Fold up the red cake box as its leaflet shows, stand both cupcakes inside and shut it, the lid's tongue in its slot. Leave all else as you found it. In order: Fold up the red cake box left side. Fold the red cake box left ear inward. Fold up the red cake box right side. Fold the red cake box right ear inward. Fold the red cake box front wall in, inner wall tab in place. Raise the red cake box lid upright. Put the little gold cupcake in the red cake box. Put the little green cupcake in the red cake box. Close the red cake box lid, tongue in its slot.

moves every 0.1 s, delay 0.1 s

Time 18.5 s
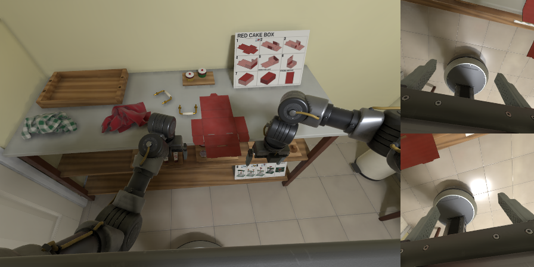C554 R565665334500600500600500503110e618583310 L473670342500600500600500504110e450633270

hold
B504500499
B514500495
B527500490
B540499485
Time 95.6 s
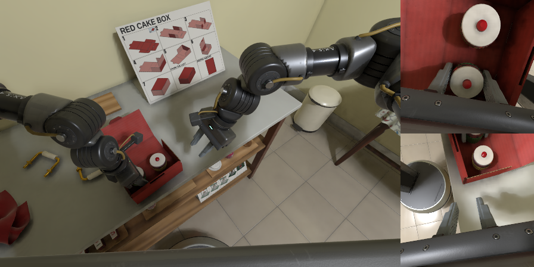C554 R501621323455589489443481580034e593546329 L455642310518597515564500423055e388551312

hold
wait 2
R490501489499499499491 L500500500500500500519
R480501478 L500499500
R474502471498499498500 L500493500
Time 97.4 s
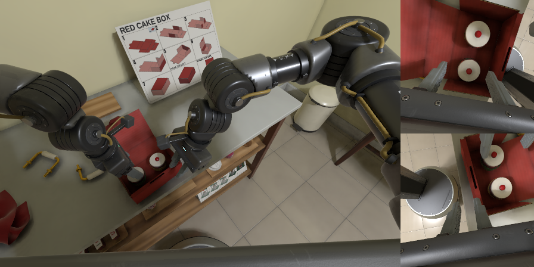C554 R486623306459590484441487580025e572548332 L450621314519597516564500423063e380533305

R498511501 L463458530503500496460
R500510501 L462466535503500495460
R501508501 L462477540503500495466e468500462
R501507501 L459487544504500495500e476505469
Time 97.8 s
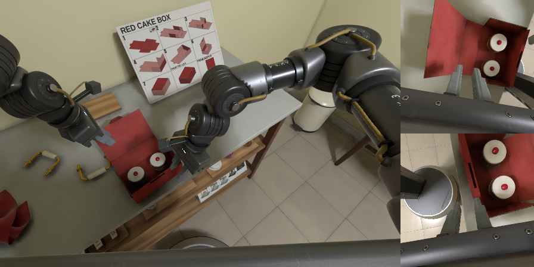C554 R486627307459590484441487580025e572550332 L437608326525595520564499423012e367529292

R500506500 L459496544504500495500e484507478
R500504500 L467515535503500496500e489516488
L477533523502500498500
R500504500 L490538510
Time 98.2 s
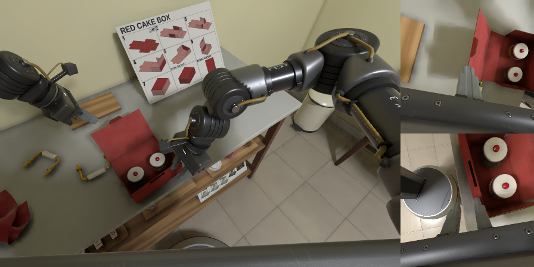C554 R486628307459590485441486580025e573552332 L422611342531592524564498423000e359535283

L498530502
L502516498
L502506499
L501501500
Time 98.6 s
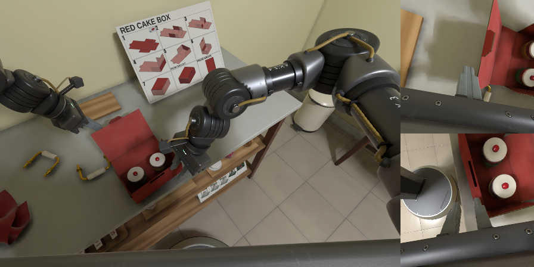C554 R486628307458590485441486580025e573552332 L422619342531592524564499423000e359539283

hold
hold
L508495498491501506540
L516489495484501512540
L520484491487500511540
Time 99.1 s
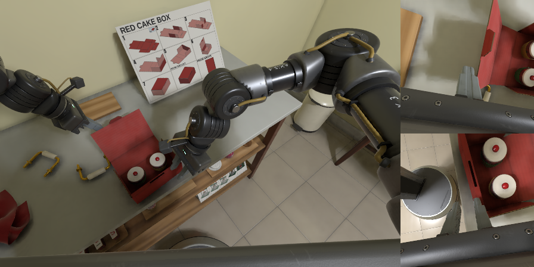C554 R486628307459590485441486580025e573552332 L423619342529593521564498423000e361538286

L518486487494500506540
L514490483499500502540
L512494483499500500540
R500504500499500499500 L513499485498501498540e502496501
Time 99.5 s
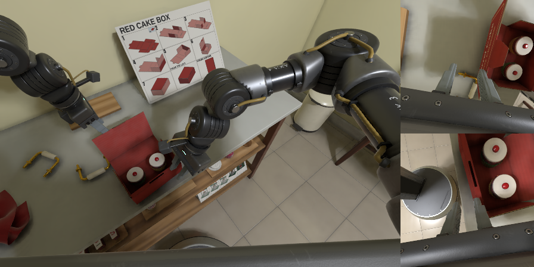C554 R486628307458590485441486579025e573552332 L430613336519598510564496423055e369531295

L515503485495502496533
L517507483494502495500
L517511480494501495500
L518513480494502495500
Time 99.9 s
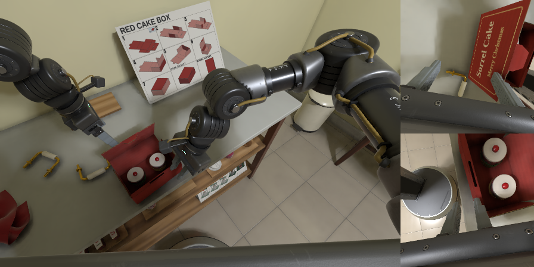C554 R486628307458589485441486580025e573552332 L436614330524597504562488423095e369532296

L518516480493502494500
L517518481493502494500
L516520482493502494500
L514521485495502496500
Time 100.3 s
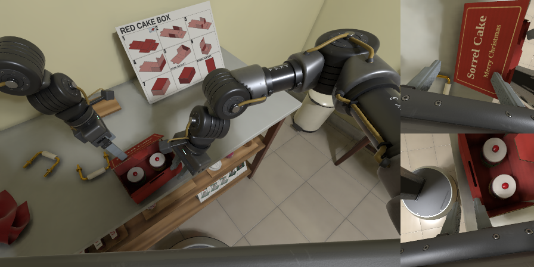C554 R486628307458589485441486580025e573552332 L442620323530595496559478423095e370537297

L513520486495501496500
L513511485495501496500
L514501484495501496500
L512496487497501497500
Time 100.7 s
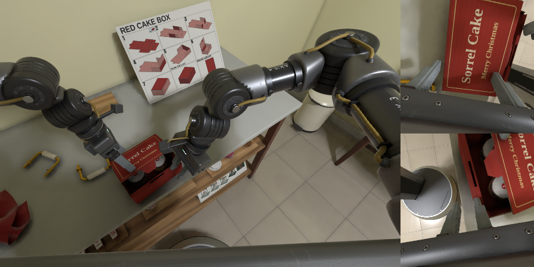C554 R486628307458589485441486580025e573552332 L448627316536593488556468424095e371543298

L509496491e502496502
L504498496
hold
L500500500
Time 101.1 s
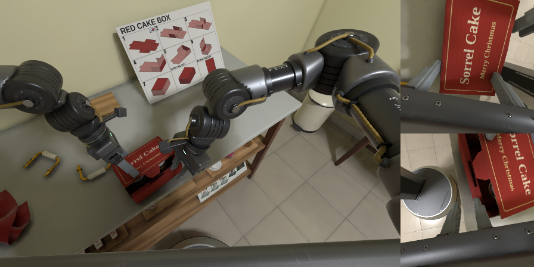C554 R486629307458590485441486580025e573552332 L452626312538591486555465424095e371542299

hold
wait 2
L501502498504499503500
L501504497507498506500
L501504497508498507500
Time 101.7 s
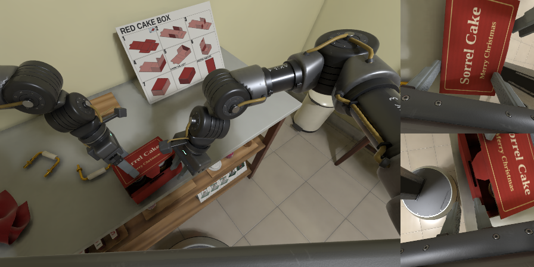C554 R486628307458590485441486580025e573552332 L452626312536593489556469423095e372542300

L500503499506498505500
L500501499503499503500
L501501499
L502501497501500501500
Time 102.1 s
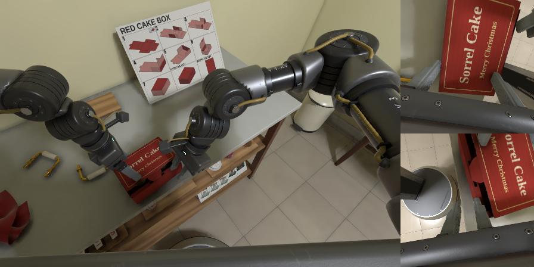C554 R486629307458589485441486579025e573552332 L452627311530595496560478423095e374541302

L502502497502499502500
R500504500 L503503497504499503500
L503504497505499504500
L503505497505499504500
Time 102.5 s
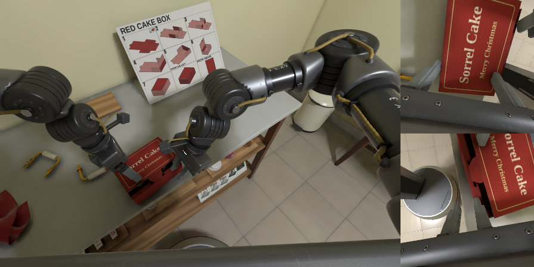C554 R486629307459590484441486579024e573552332 L452627310527596500562482423095e376541304

L503506498505500504500
L504506498505500504500
L504505498505500503500
L504504499504500503500
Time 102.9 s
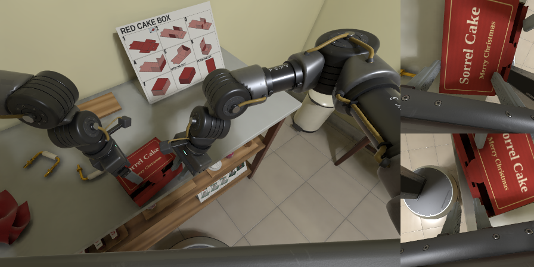C554 R486628307459590484441487579024e573552332 L452628310522597506564490424096e380540306

L501503500503500502500
L500501501502500501500
L500501501
hold
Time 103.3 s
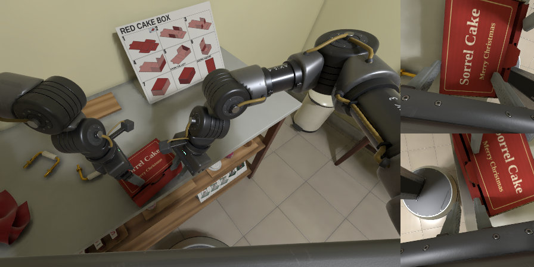C554 R486629307458590485441486579025e573552332 L453629309519598510564495424095e383540309

hold
hold
L499499499495498496500
L498496498489496491500
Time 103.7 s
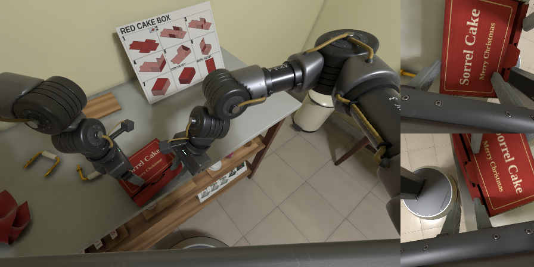C554 R486629307458590485441486580025e573552332 L453629309519598510564495424095e383540309

L496493500484498486500
L494490505484502484500
L488485513493502492500
L483481518503500502500
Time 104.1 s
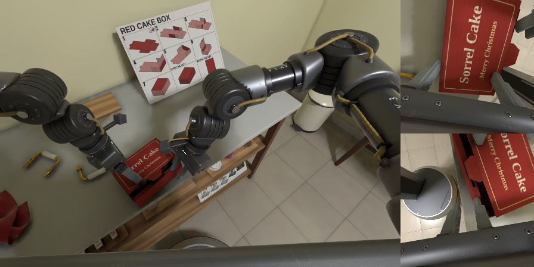C554 R486629307458590485441486580025e573552332 L452627309535594492563471428095e371543299

L488486514506499505500
L495494506
hold
hold
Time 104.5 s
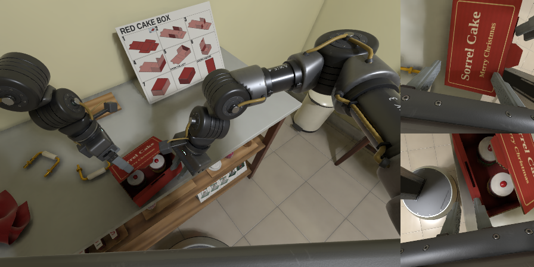C554 R486629307458590485441486580025e572552332 L447621314533594496563475427095e369539297

hold
hold
L487491513503499504500
L473483526507497507500e496480492
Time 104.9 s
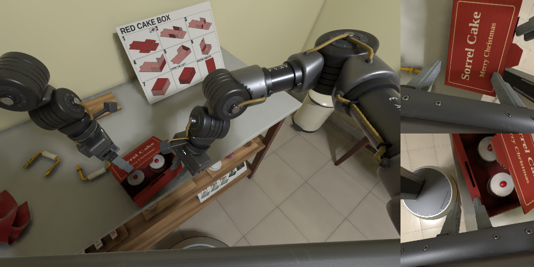C554 R486629307458590485441486580025e573552332 L447621314532595496564475427095e369538296

L466479533509497508500
L466483533508497508500
L467492533507498508500
L468501532506498507500
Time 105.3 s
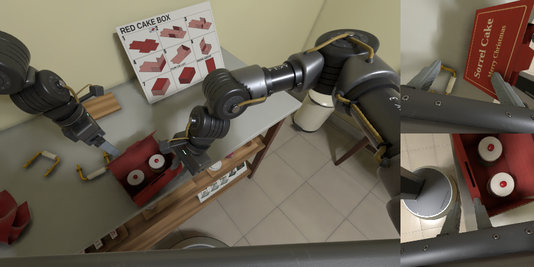C554 R486628307458590485441486580025e573552332 L435614326523597506568488428095e367532293

L471510529505499505500
L474510525504499504500
L481492519504499504500
L489467511504498504500e501478495
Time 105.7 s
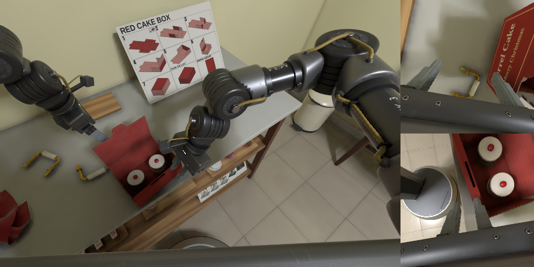C554 R486628307458590485441486580025e573552332 L424616337516598513570498428095e366533292

L505449496504498504500e505462494
L517447482504499504500e509455493
L516465483e508469496
L507486492e504486498
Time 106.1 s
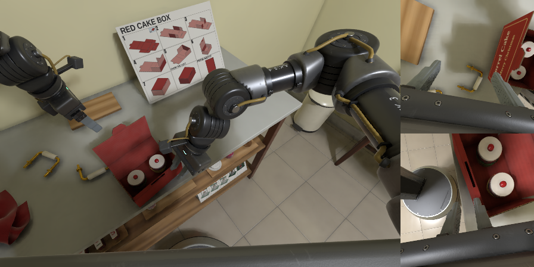C554 R486628307458590485441486580025e573552332 L424600337511598519571506430095e368520290

hold
hold
hold
hold
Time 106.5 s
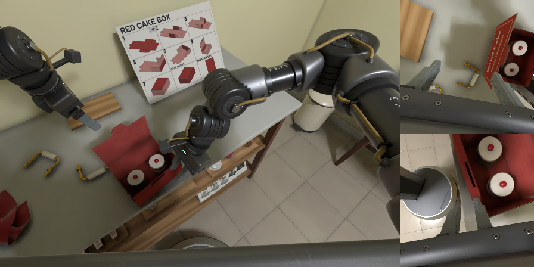C554 R486628307458590485441486580025e573552332 L426596335510598520571507430095e369517289

hold
L501500500
L501500500
hold
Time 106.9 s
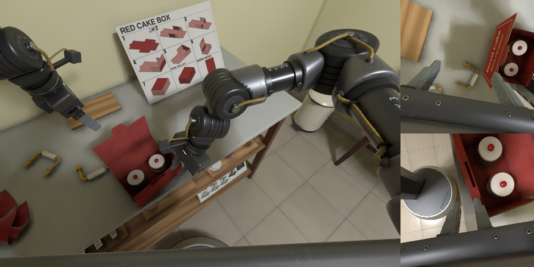C554 R486628307458590485441486580025e573552332 L426596335510598520571507430095e369517289

hold
L500500501
R502503500 L501500502 B500500501
R502503502 L502500504 B499500503
R502503503 L503500505 B498500505
